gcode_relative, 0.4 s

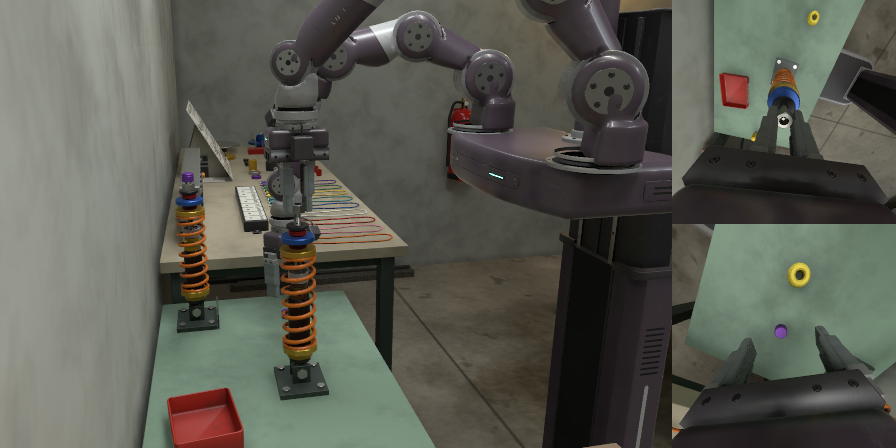R 454 -259 782, 0 4 -100, 75 66 3, 84. L 470 8 1029, 0 1 -100, -99 -10 0, 21. Base. Camera 616 970 1274, -21 -94 -28, -98 21 0

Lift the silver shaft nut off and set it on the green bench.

T1 G91 G1 X-12.1 Y42.3 Z36.2 A9.7 B1.2 C-12.3 S83.6
T2 G91 G1 X-11.2 Y33.0 Z27.4 A0.0 B-0.1 C-4.7 S0.0
